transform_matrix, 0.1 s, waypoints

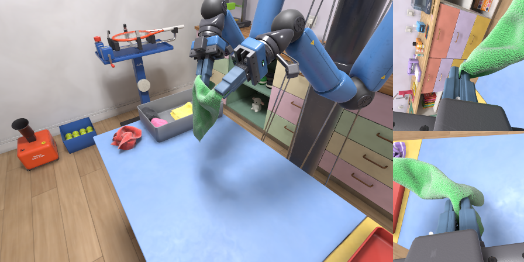R 516 -77 334, 51 45 -73, 35 -89 -30, 9. L 556 61 375, 88 1 -47, -47 -12 -88, 2. Base. Camera 850 402 607, -42 -66 -62, -83 56 -3
right matrix: 0.782 0.353 0.514 0.516 0.102 -0.886 0.452 -0.077 0.615 -0.301 -0.729 0.334; gripper: 0.009
left matrix: 0.067 -0.469 0.881 0.556 -0.993 -0.118 0.012 0.061 0.098 -0.875 -0.474 0.375; gripper: 0.002
base: 0.000 0.000 0.000

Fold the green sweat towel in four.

right matrix: 0.781 0.355 0.514 0.516 0.103 -0.885 0.454 -0.077 0.616 -0.301 -0.728 0.335; gripper: 0.005
left matrix: 0.068 -0.469 0.881 0.557 -0.993 -0.113 0.017 0.061 0.092 -0.876 -0.473 0.375; gripper: 0.000
base: 0.000 0.000 -0.001
